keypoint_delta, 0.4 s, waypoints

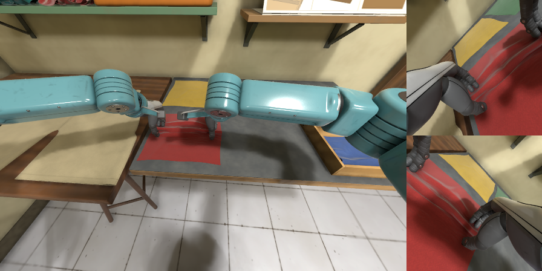R 30 338 348, 0 100 1, 7 -1 100, 36, tips 15 20 125, 21 72 126, 4 69 125. L -156 338 363, 0 100 1, -6 1 -100, 37, tips 15 -19 125, 21 -70 126, 4 -71 126. Base. Head 4 46. Camera 353, 0 72 69, 100 0 0

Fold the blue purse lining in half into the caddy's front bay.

R500503500502499526499500471t502519496i499484496m500493498 L500502501501500514499501484t501488498i500509498m500506499 B500500500 E500500
